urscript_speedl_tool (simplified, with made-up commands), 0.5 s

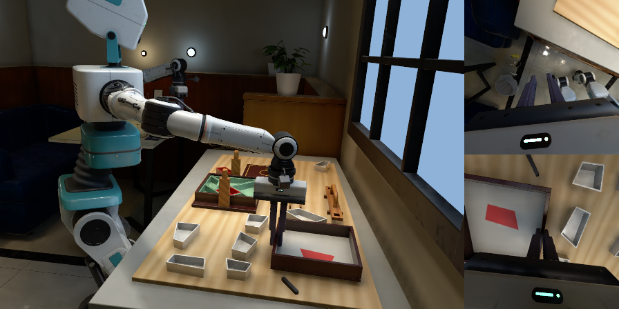R 134 478 865, 0 100 0, -98 0 20, 8. L -245 336 1757, 1 100 0, 40 0 -92, 28. Base. Camera 519, 1 27 96, 100 -4 0

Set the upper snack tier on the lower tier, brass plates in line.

right: speedl(in_tool([-0.009, 0.007, -0.047, 0.00, 0.00, 0.00]), a=5)
right: rq_move(255)
left: speedl(in_tool([0.000, 0.000, 0.000, 0.00, 0.00, 0.00]), a=5)
left: rq_move(199)
set_base([0.000, 0.000, 0.000])
